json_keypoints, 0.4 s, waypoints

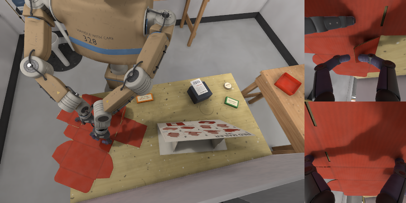R 440 -70 -4, 21 -3 -98, 15 99 1, 126, tips 0 -102 126, 0 103 128. L 523 27 39, 31 -19 -93, 21 97 -13, 17, tips 0 15 129, 0 -19 130. Base. Camera 595 296 889, -40 -2 -91, -16 99 5
{"right": {"points": [414.5, -67.3, 113.0, 428.8, -142.6, -4.7, 451.3, 1.8, -3.7], "thumb": [0.0, -102.0, 125.9], "index": [0.0, 102.5, 128.3]}, "left": {"points": [486.1, 49.9, 150.4, 527.1, 44.5, 36.2, 519.4, 8.5, 41.2], "thumb": [0.0, 14.6, 128.6], "index": [0.0, -19.1, 130.4]}, "base": [0.0, 0.0, 0.000]}

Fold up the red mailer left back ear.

{"right": {"points": [411.0, -70.8, 99.6, 425.7, -145.6, -18.4, 446.0, -1.0, -17.2], "thumb": [0.0, -95.8, 131.0], "index": [0.0, 92.5, 135.6]}, "left": {"points": [483.6, 37.1, 128.9, 525.7, 34.5, 14.4, 516.8, -7.2, 20.2], "thumb": [0.0, 20.1, 131.1], "index": [0.0, -19.5, 130.3]}}
